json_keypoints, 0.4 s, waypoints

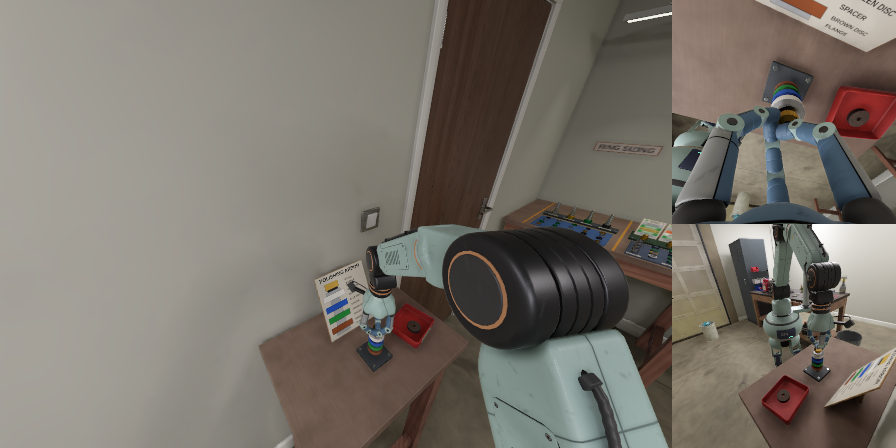R 508 55 124, 0 0 -100, 34 -94 0, 9, tips 0 -13 145, -9 2 134, -9 -12 138. Base. Camera 62 205 702, 89 -6 -45, -7 -100 0
{"arm": {"points": [507.8, 55.1, 243.5, 502.9, 68.7, 123.5, 512.8, 41.2, 123.5], "thumb": [0.0, -13.0, 145.1], "index": [-9.4, 2.2, 133.6], "middle": [-9.4, -11.8, 138.4]}, "base": [0.0, 0.0, 0.000]}

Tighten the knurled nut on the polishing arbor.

{"arm": {"points": [507.8, 50.3, 244.1, 501.1, 69.7, 124.1, 516.4, 30.7, 124.2], "thumb": [0.0, -28.7, 144.9], "index": [22.8, 18.2, 144.8], "middle": [-24.6, 8.7, 143.5]}, "base": [-0.1, -0.1, 0.000]}
